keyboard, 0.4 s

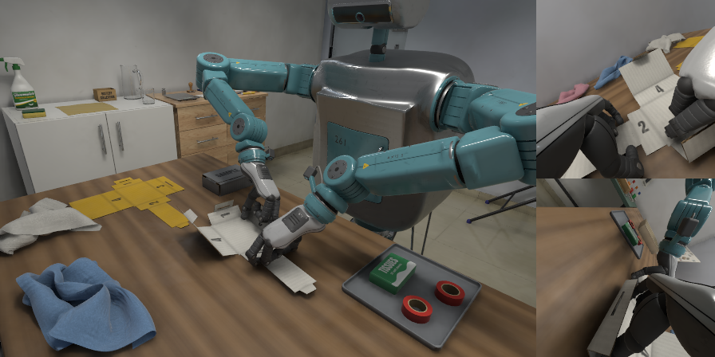R -14 393 629, -24 96 -18, 57 -1 -82, 56, tips 13 -3 124, 15 94 125, 6 44 73. L 18 408 522, -20 95 24, 81 2 59, 27, tips 16 -19 107, 17 -77 108, 6 -43 70. Base. Camera 408, 1 40 91, 100 -3 0

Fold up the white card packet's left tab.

R> x2 L> r11 k6 l4 x15 middle 0 0 -3
